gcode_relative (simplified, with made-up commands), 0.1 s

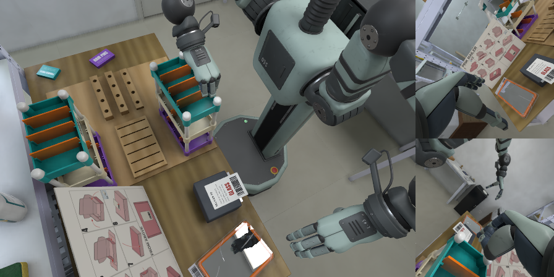R 389 82 1108, -7 25 -97, -5 97 26, 0, tips 18 37 68, 15 39 104, 5 37 62, -8 34 56. L 340 446 1119, 0 0 -100, -100 0 0, 81, tips 13 10 103, 18 -89 104, 3 -89 105, -11 -90 102. Base. Camera 575 385 1576, -24 -37 -90, -91 41 8

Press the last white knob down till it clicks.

T1 G91 G1 X-4.0 Y-1.0 Z-5.3
T2 G91 G1 X0.3 Y0.0 Z-0.1
